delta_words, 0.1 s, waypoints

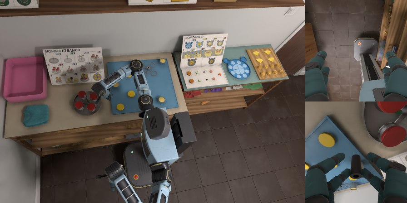R -148 1458 736, 14 94 30, -91 0 42, 42, tips 19 -30 131, 19 29 131, -19 17 130, -19 -18 130. L -35 1260 139, 0 100 0, -21 0 98, 112, tips 19 66 131, 19 -66 131, -19 -66 131, -19 66 131. Base. Camera 1607, 12 89 43, 99 -14 0

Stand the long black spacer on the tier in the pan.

R left 20 up 32 near 5 ccw 1 open 1t500500500i500500500m500484494r500516493 L near 1 tipaway 0 B500500500
